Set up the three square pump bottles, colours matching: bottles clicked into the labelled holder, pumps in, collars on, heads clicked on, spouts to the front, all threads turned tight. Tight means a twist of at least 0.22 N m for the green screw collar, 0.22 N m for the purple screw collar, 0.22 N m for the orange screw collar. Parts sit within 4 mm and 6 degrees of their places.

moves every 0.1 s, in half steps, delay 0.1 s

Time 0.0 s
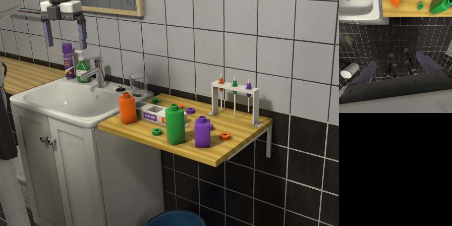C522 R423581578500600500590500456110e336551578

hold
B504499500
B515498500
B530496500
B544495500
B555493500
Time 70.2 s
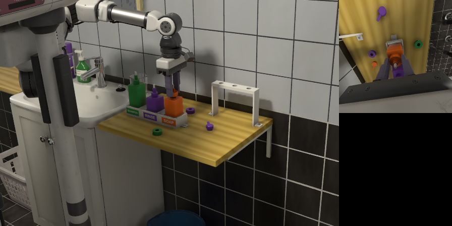C522 R498633611500600500443500418031e412562638

hold
R501502502500524500500
R501502502500552500500
R501502502500586500500
R501502502500610500500
R501502502500624500500
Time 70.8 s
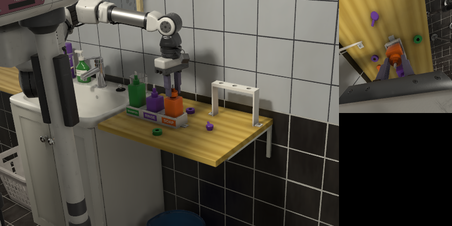C522 R498634611500600500415500447031e412566639

R501502502500626500500e503542512
R501502502500626500500
R501502502500626500500
R501502502500626500500
R501502502500626500500
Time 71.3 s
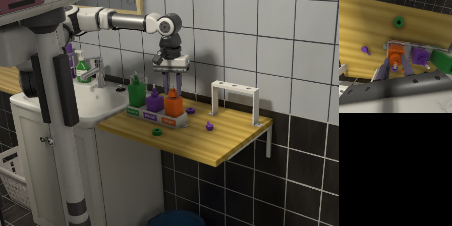C522 R498634611500600500413500550031e412575642

R503502501500626500500
R503502501500626500500
R503502501500628500500
R503502501500628500500
R503502501500626500500e506530504
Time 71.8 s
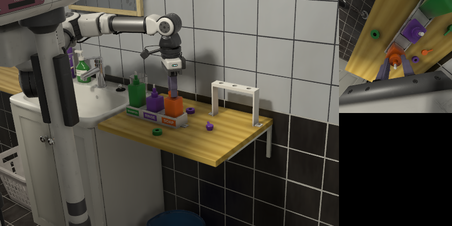C522 R498634611500600500503500600031e412580643

R503502501501626502500
R503502501501626502500
R503502501500626500500
R503502501500626500500
R502502499500626500500
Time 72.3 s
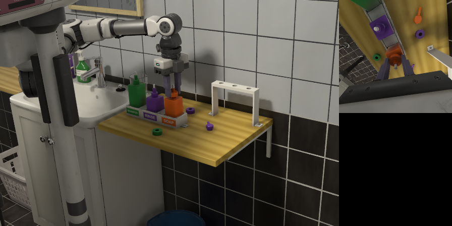C522 R498634611500600500589500545031e413586643

R502502499500622500500
R502502499500616500500e507522501
R500502500500604500500e500506500
R500502500500592500500e501480497
R500502500501582502500
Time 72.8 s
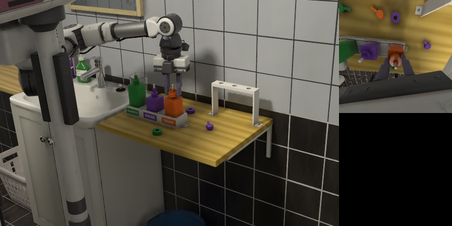C522 R498634611500600500587500451031e413587643

R500502500500580500500
R500502500500580500500
R500502500501578502500
R500500500500482500500
hold
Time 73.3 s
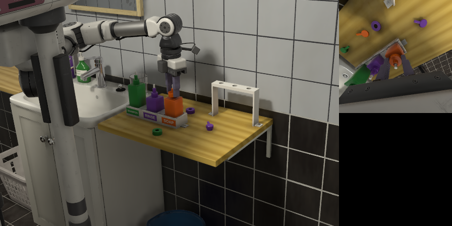C522 R498634611500600500543500410031e413587643

hold
hold
hold
R500500500500498500515
hold
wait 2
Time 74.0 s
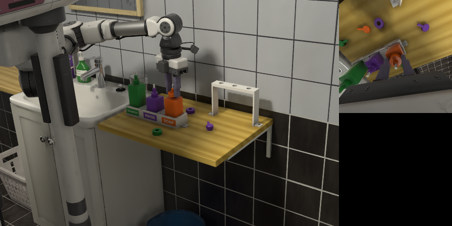C522 R498634611500600500561500421031e413586643

hold
hold
R500498500
R500488500
R499478498500498500500
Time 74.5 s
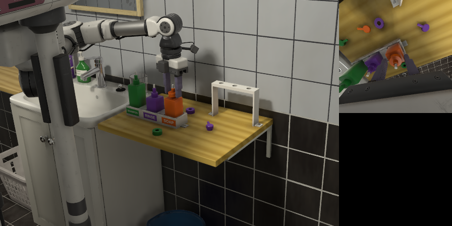C522 R498633611500600500562500421046e413586643

R495470494500490500500
R489472485500476500500
R479486475500456500500
R470510459500434500500
R459542446500412500500
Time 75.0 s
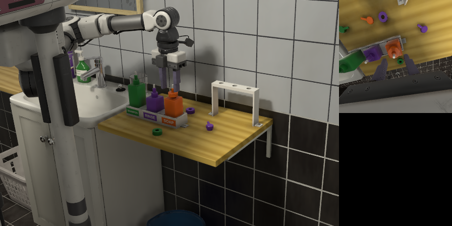C522 R494629606500600500582500442046e411582643

R452564441500402500500
R456578444500406500500e486522502
R463578454500422500500
R476568467500444500500
R484552481500466500500
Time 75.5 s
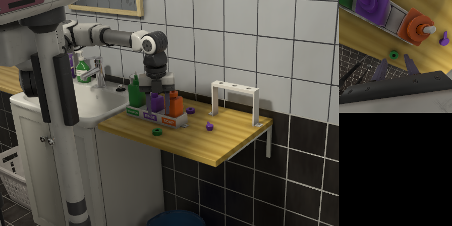C522 R484647593500600500600500510046e408586643

R493534490500484500500
R498520496
R500508500
hold
hold
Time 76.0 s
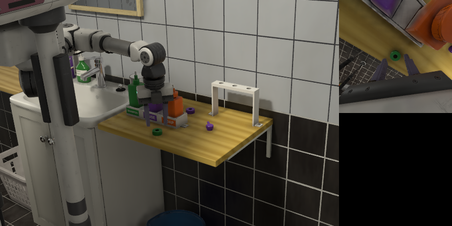C522 R483652592500600500599500517046e408588643

R499512498
R499524498
R499536498
R500538500499500498460
R500528500499500498460
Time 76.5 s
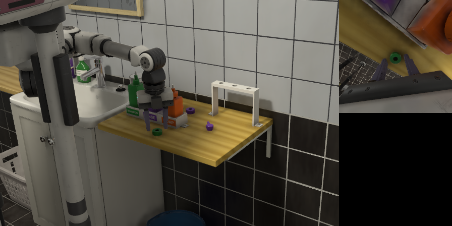C522 R483657592500600500599500516046e408590644

R498514501500500500460
hold
R500500500500500500464
hold
hold
hold
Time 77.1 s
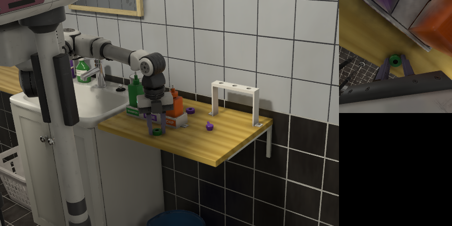C522 R483660592501600500599500516031e408592644

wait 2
R500492500500492500500
R499484503500480500500
R497474508500460500500
R495468513500438500500
R491464522500414500500
R488460530500398500500
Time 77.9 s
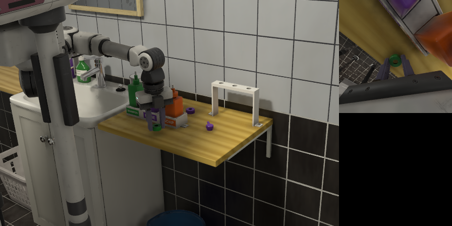C522 R482655593501600500591500541031e406590644

R486458535500390500500e459478497
R484456541500386500500e462478494
R483456543500384500500
R483456543500384500500
R483458543500386500500
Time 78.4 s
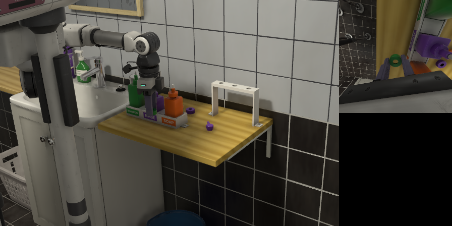C522 R478643604500600500510500600031e395582642

R483456543500386500500
R483456543500386500500
R483456543500386500500e465460483
R483456543501386502500e472458482
R483456543501384502500e471454481
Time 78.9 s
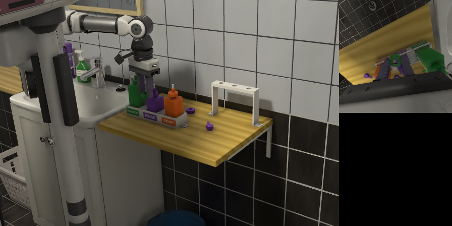C522 R474632615500600500422500562031e385571638

R483456543500384500500e471450476
R483456543502386499500e472450473
R483456543502386499500e477478484
R483458543500386500500e481484487
R483460543500386500500e482492491
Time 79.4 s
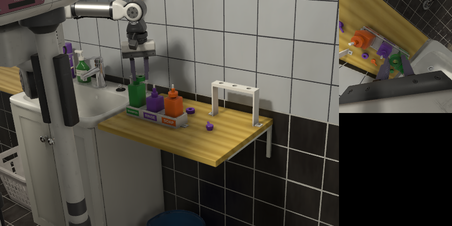C522 R470621626500600500405500468031e379563633

R483462543501388502500e484490490
R485472538500398500500e486486489
R488486535500414500500e489476485
R490502525500436500500
R494512516500458500500
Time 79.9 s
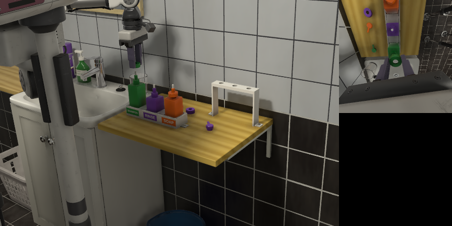C522 R467614635500600500458500409031e376559631

R497516508500480500500
R499514503
R500510500
R500504500500500500500
hold
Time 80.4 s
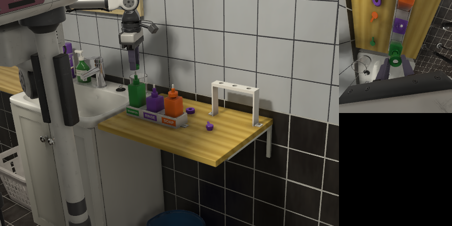C522 R466617637500600500476500403031e375559630

hold
R500508500500498500500
R500518500500494500500
R502532499
R503542501500496500500
